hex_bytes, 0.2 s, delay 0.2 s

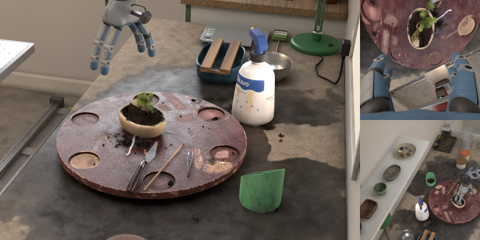R -119 587 1299, 0 100 -1, -69 -1 -72, 126, tips 18 -74 147, 18 73 147, -18 74 147, -18 -73 147. Camera 786, 1 50 86, 100 -2 0

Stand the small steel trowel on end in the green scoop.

85180B7E780980C7720008008247FD8007E48008007DC80480081C800
